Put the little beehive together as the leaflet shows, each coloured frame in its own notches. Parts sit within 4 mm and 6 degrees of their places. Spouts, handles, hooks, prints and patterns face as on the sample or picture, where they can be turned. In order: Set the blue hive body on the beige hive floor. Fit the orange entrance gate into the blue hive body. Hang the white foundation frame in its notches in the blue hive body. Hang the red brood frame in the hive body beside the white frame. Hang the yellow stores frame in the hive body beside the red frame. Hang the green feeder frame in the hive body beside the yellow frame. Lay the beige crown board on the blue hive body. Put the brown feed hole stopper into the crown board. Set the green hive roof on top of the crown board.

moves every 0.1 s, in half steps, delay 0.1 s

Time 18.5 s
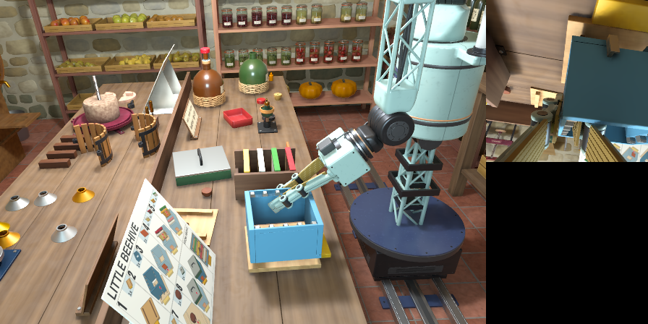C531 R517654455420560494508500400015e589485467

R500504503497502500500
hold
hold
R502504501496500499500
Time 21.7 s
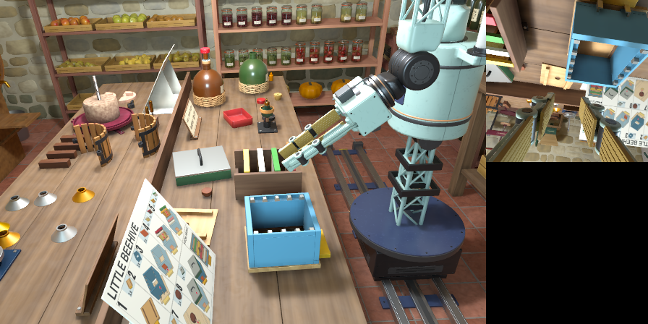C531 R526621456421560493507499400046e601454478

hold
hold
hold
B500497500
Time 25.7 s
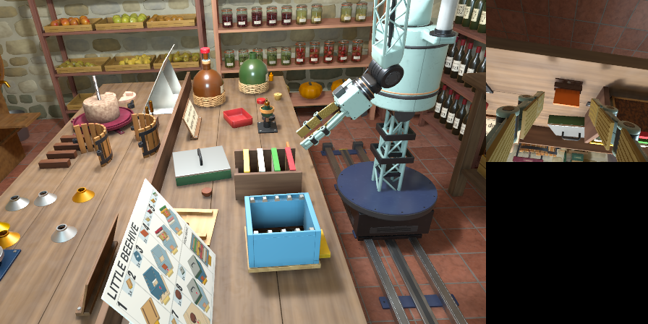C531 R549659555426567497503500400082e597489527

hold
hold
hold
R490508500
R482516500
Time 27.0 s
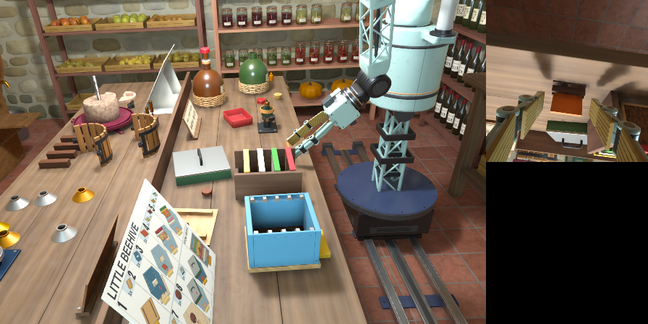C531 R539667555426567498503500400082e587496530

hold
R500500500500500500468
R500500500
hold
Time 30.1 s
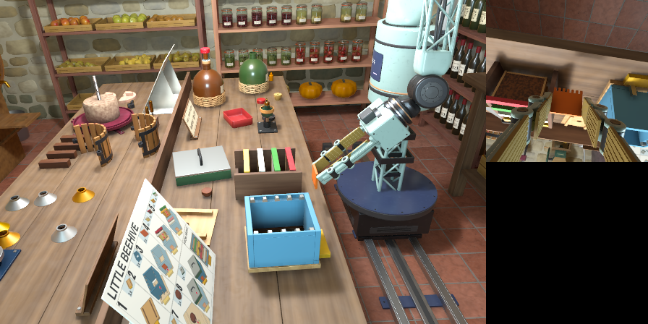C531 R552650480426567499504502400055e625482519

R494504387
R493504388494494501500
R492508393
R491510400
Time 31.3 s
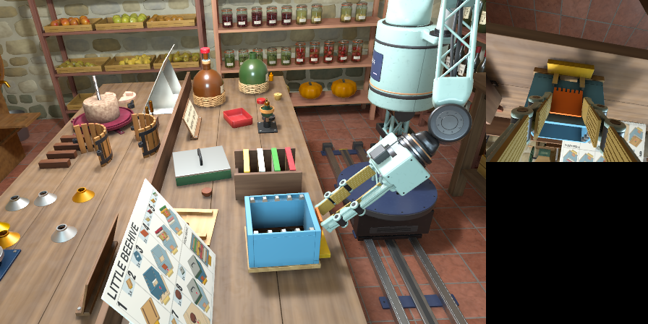C531 R548654440426567495507499400055e627502512

R492508501
R487514500
R487520500
R494520501
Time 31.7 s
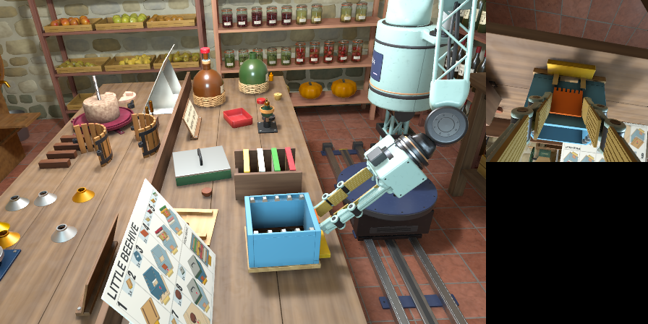C531 R546657440426567495506500400055e625505512

R499522502
R500522500
R500520500
R500520500
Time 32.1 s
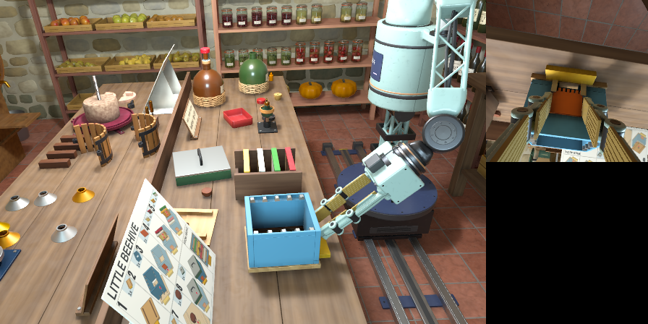C531 R546661440426567495506500400055e625508511

R500520500
R500518500
R500510500
hold
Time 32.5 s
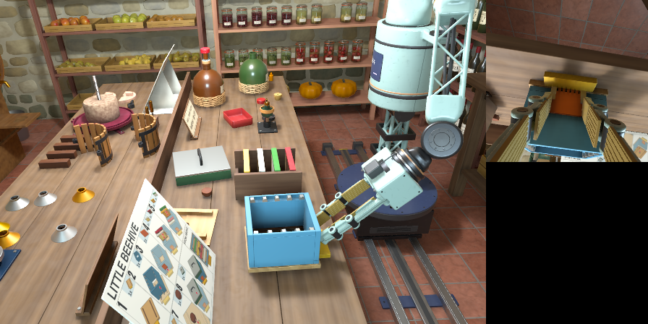C531 R546664440426567495506500400055e625512510

R500502500501500498500
hold
hold
R500502500500500500517
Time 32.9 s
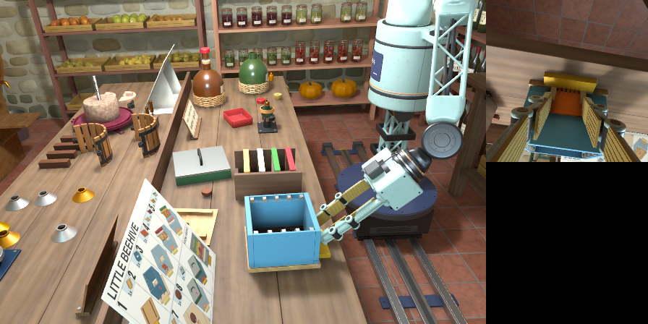C531 R546664440426567496506500400055e625512510

hold
hold
hold
R502498501
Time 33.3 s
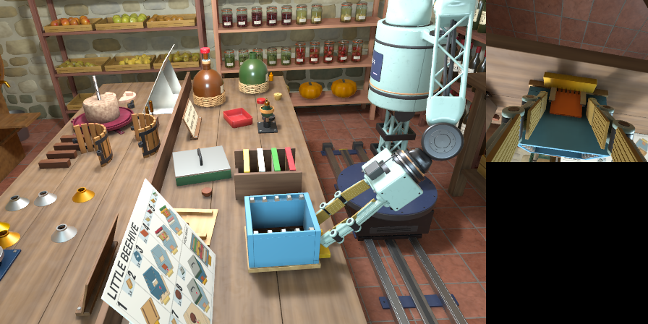C531 R546665440426567496506501400073e625512510

R512488502
R524476502
R530454504
R530438511
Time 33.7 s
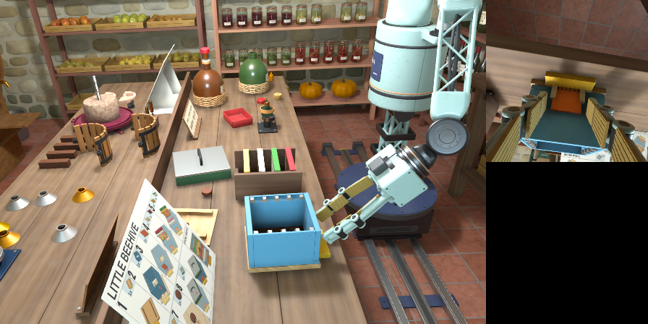C531 R550660440426567495506500400072e628507511

R513424531
R496420553501500498464
R476434568501492498500
R466452570500482500500
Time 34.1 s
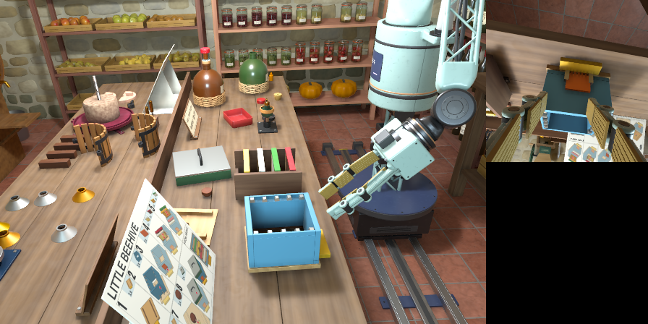C531 R550644450426567492510499401062e627487516

R464474566502474501500
R465484559502470501500
R470488550502468501500
R471492546500468500500
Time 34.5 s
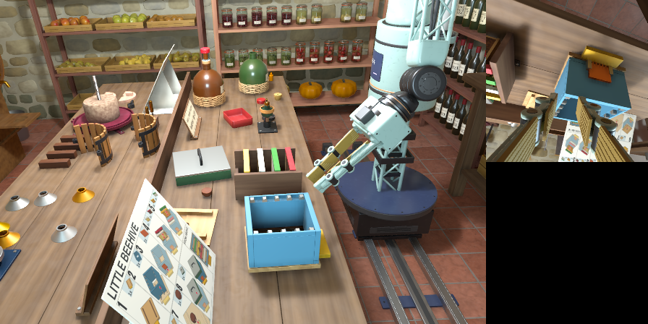C531 R543640462429566475532499405037e617475525

R473496543500468500500
R473496540500468500500
R474496541500466500500
R473498543500464500500
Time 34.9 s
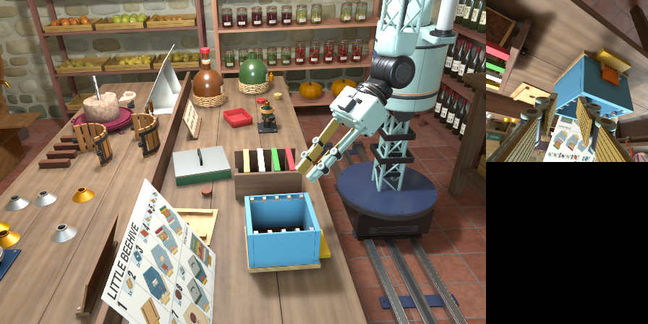C531 R538639471436565459553499415037e604469532

R472500541498462499500
R470498540497460500500
R469500542497460500500
R469500544497460500500
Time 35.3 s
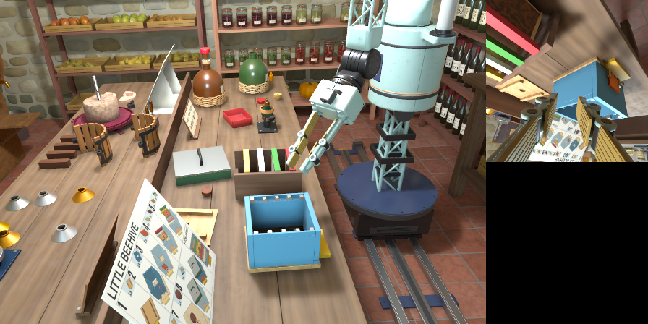C531 R533639480449564443574500433036e586468543

R469500544498460499500
R469500542498460499500
R469502542496458499500
R468502543496458499500
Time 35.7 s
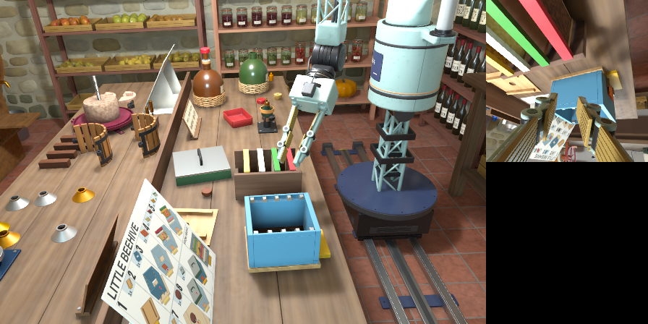C531 R527639489466564431589500455037e566468558

R465502546496458499500
R465500549497458500500
R460502553498458499500
R459504557498460499500
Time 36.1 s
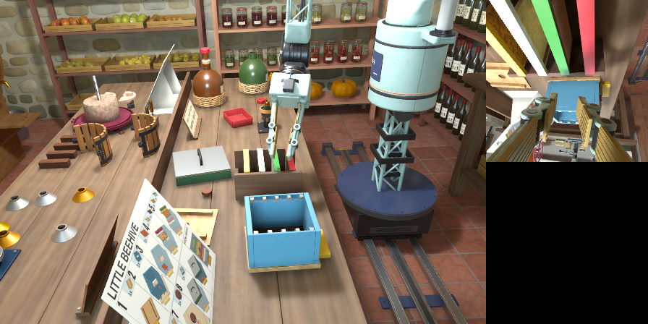C531 R521639499486563424598500482036e548470576

R454504560497464500500
R452508562497470500500
R454510560498482499500
R460514553
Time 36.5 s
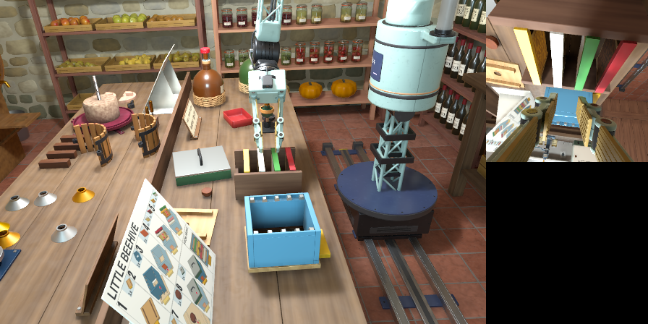C531 R513640511501562422600500502036e538473589

R472514534
R482516519
R492512507
hold
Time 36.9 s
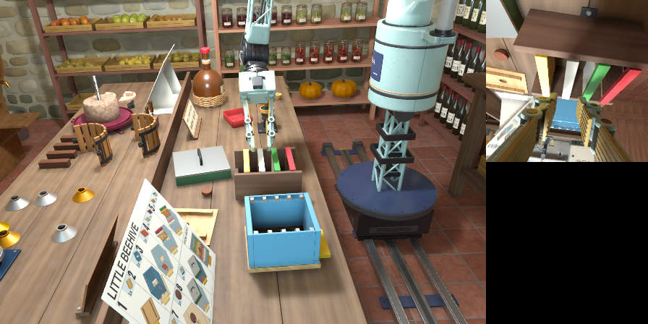C531 R507644517503562421600500503037e531477597

hold
hold
hold
hold
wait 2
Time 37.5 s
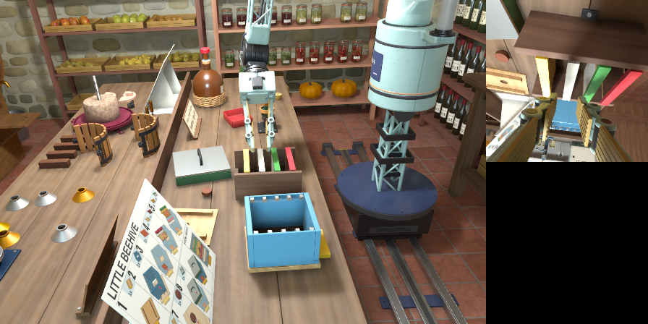C531 R507644517502562422600500503037e531477597

R498500499
hold
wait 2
R501512496
R502526491
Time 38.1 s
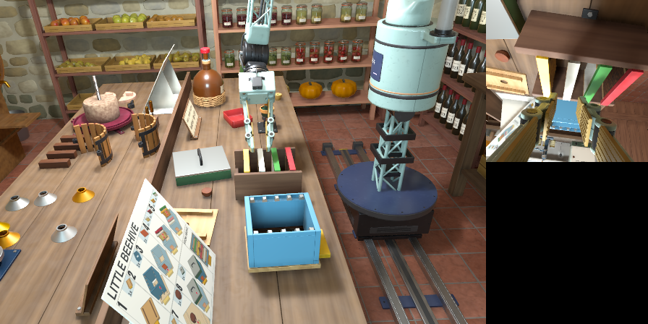C531 R507644517502562422600500503037e531477597

R502534488
R502530488
R500526490
R499522492
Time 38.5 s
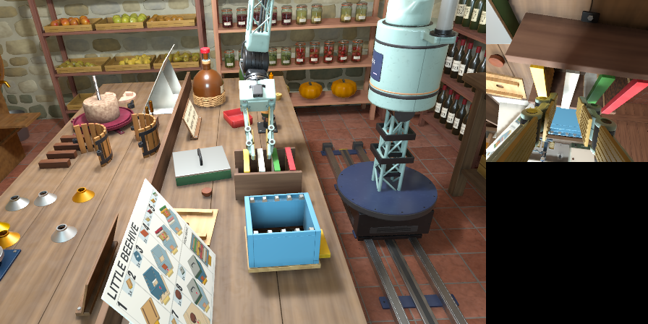C531 R507651514503562422600500503037e530484594

hold
hold
R502500501
R500502500500500500474
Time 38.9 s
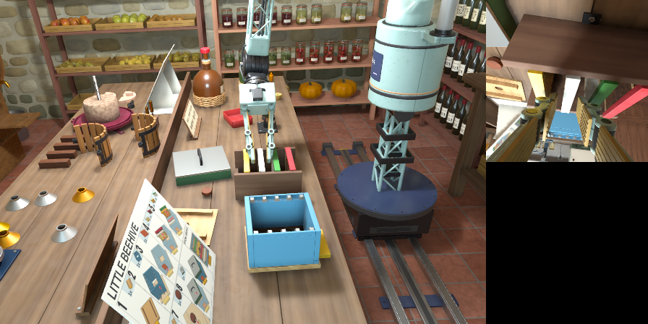C531 R507652514502562421600500503036e529485593

hold
R500500500
hold
hold
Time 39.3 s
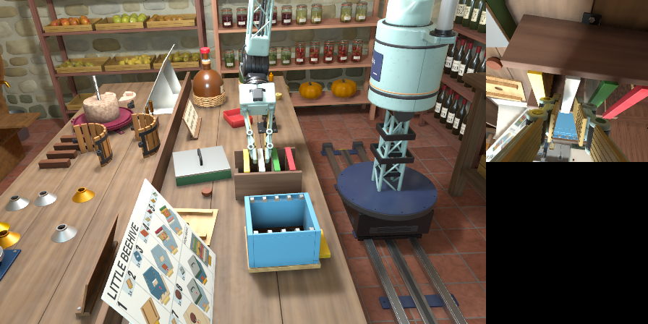C531 R507652514503562421600500503017e529485593

hold
hold
R500500500500500500493
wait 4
R500498500
R500496500
R500494500
R500490500
R500488500
R500486500
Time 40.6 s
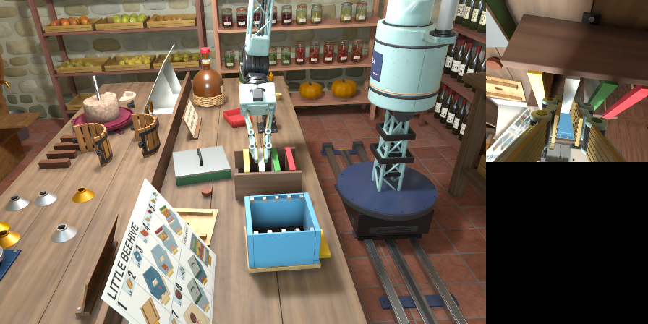C531 R507652514503562421600500503016e529485593

R500484500
R500482500
R500482500499500502500
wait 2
R500480500
hold
R500478500
hold
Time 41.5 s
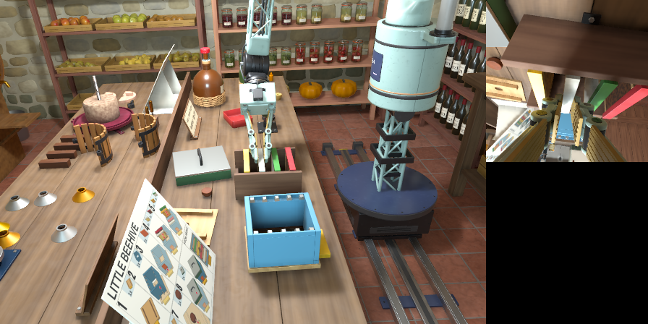C531 R507652514502563422600500503016e530484593

R500476500
hold
R500474500
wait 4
R500472500
hold
hold
R500470500
hold
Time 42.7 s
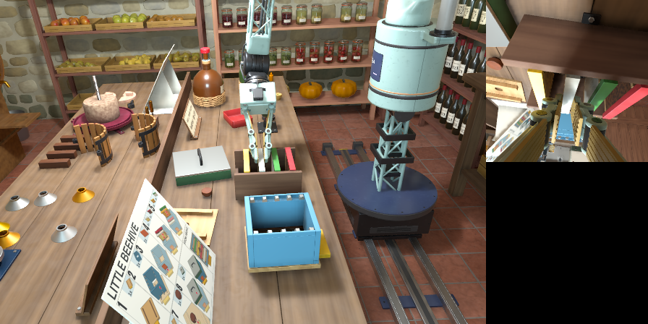C531 R507652514502563422600500503016e530484593

R500468500
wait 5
R499468502
R499466502
hold
hold
hold
hold
R500464500
hold
hold
hold
hold
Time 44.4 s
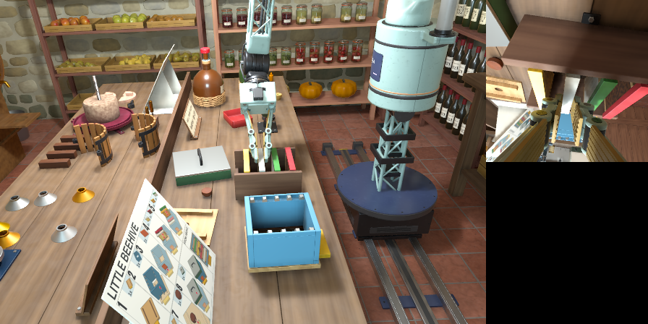C531 R507652514502564423600500503016e531483593

hold
hold
R499464502
hold
hold
hold
hold
R500462500
hold
hold
hold
hold
hold
R499462502
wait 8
R499462502
hold
R499460502
hold
hold
hold
hold
R499460502
hold
hold
hold
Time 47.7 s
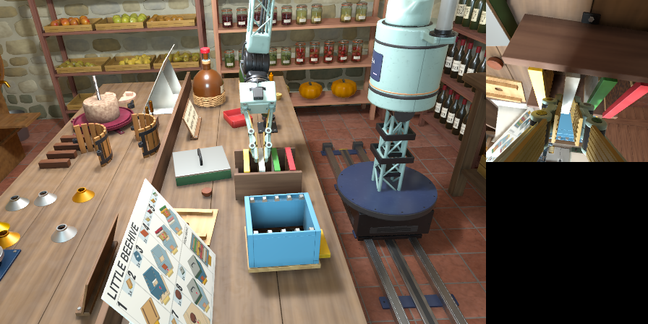C531 R507652514502564423600500503016e531483593

hold
hold
hold
R499460502
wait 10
R499460502
hold
hold
hold
hold
R499460502
hold
R499458502
hold
hold
hold
hold
hold
hold
hold
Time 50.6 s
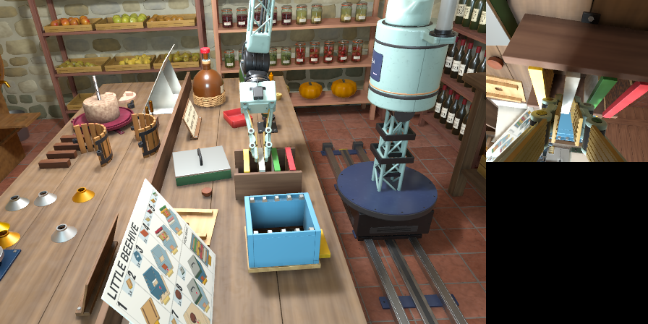C531 R508651514502564423600500503017e531482593

hold
hold
hold
hold
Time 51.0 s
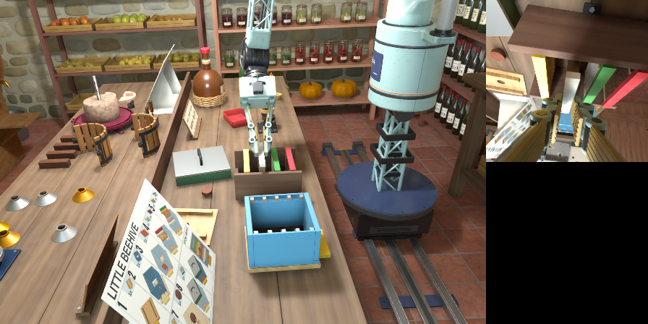C531 R507646514502562421600500503016e531480594

hold
hold
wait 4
R500484500
R500466500
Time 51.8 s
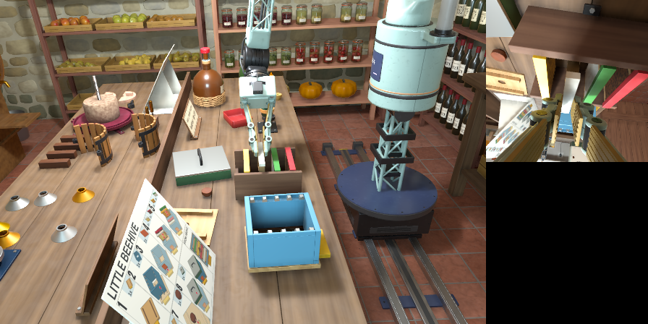C531 R507646514502562421600500503016e531479595

R502440501
R501422498
R506412487
R510412469
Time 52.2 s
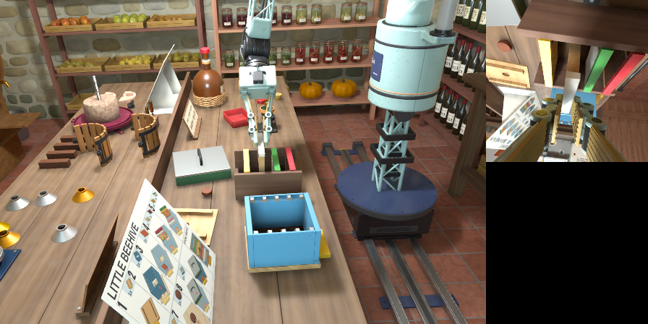C531 R507633514501562421600501502016e537466597

R518428440
R526446418
R531468402
R531480399500498500500
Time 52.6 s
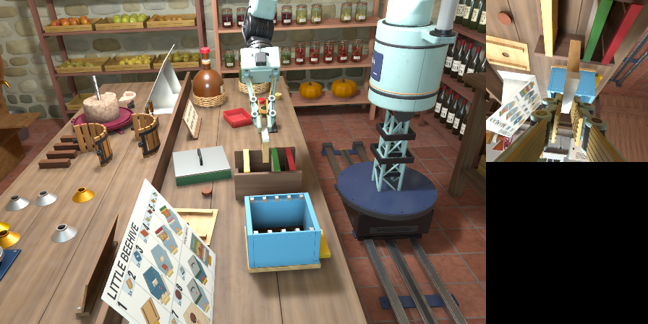C531 R512619500503562422600500503016e548457589

R532488397
R532494397
R532498397496500502500
R532504397
